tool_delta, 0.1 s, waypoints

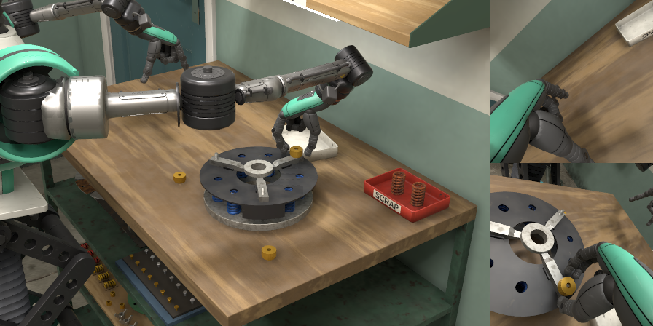R 109 701 1329, -1 100 -1, -93 0 37, 35, tips 15 22 124, 24 72 125, 6 72 125, -10 41 66, -21 39 59. L -194 650 1625, 1 100 0, -83 0 -55, 72, tips 16 13 123, 15 -106 124, 6 -43 74, -10 -40 66, -22 -39 59. Base. Camera 796, 0 48 87, 100 0 0

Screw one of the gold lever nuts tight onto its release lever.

R501499500500501501495t500504500i500496500m500495500r500500499l500500499 L500500500500501500499t500500500i500500500m500500500r500500499l500500499 B500500500
